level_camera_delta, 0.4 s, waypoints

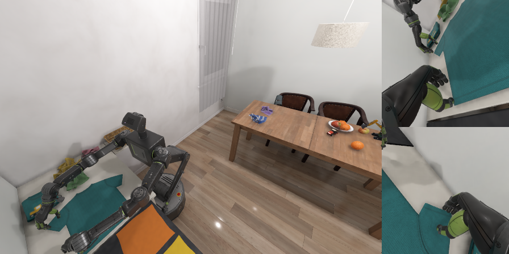R -896 973 387, 1 100 0, -35 0 -94, 42, tips 15 18 125, 21 75 125, 4 75 125, -12 76 122, -28 78 109. L -650 974 250, -20 95 -23, 86 6 -50, 42, tips 15 -18 124, 21 -75 126, 4 -75 125, -12 -76 122, -28 -78 109. Base. Camera 1774, -2 58 81, 100 4 0

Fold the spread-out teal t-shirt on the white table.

R500521500500500500500t500500500i500500500m500500500r500500500l500501500 L498521498500500500501t500500500i500500500m500499500r500500500l500500500
